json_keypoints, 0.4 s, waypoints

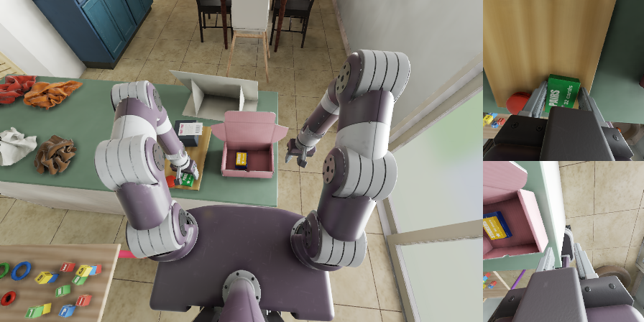R 397 -196 140, 0 7 -100, 0 -100 -7, 40. L 352 269 27, 0 0 -100, -14 -99 0, 62. Base. Head 3 62. Camera 7 4 843, 47 2 -88, 5 -100 0
{"right": {"points": [396.4, -204.9, 259.6, 396.9, -165.9, 142.1, 397.0, -226.1, 137.7]}, "left": {"points": [352.1, 268.5, 147.5, 346.0, 228.1, 27.5, 357.1, 309.0, 27.5]}, "base": [0.0, 0.0, 0.000], "head": [0.051, 1.081]}

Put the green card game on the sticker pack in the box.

{"right": {"points": [396.3, -204.6, 259.6, 396.8, -165.7, 142.2, 396.9, -225.9, 137.7]}, "left": {"points": [351.4, 267.7, 146.7, 346.4, 229.5, 26.7, 356.9, 306.0, 26.7]}, "base": [-0.1, -0.2, 0.000]}
